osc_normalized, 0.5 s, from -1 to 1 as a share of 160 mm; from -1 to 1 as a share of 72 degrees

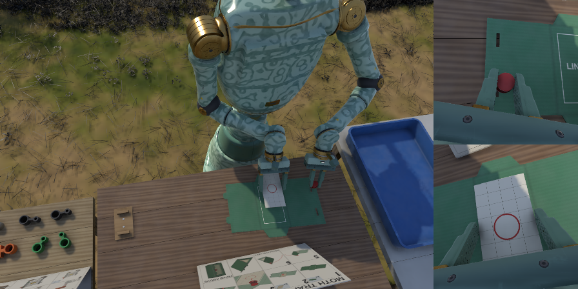R 413 -69 879, 64 -13 -76, -20 -98 0, 80. L 444 105 872, 59 -23 -77, -36 -93 0, 22. Base. Camera 723 -454 1972, -44 19 -88, 30 95 5

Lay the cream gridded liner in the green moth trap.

[0.151, -0.015, -0.144, 0.000, 0.000, 0.000, -0.42, 0.000, 0.000, 0.000, 0.000, 0.000, 0.000, 0.64, 0.000, 0.000, 0.000]
